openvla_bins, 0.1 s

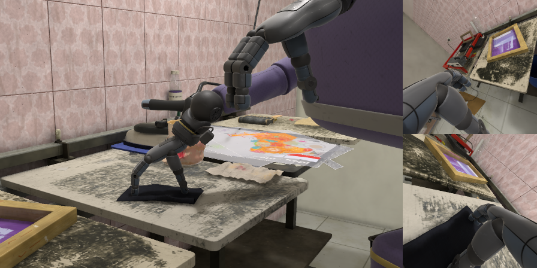R -89 117 913, -3 98 18, -99 -1 -10, 83, tips 20 -13 103, 26 93 107, 7 93 107. L 86 -45 494, 0 98 19, 90 -8 43, 83, tips 17 11 104, 26 -92 107, 7 -92 107. Camera 299, 0 -98 -19

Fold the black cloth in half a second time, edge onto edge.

127 128 127 128 115 125 231 127 129 128 128 128 128 128 128 128 128 128 128 128 128 128 255 128 128 128 128 128 128 128 128 128
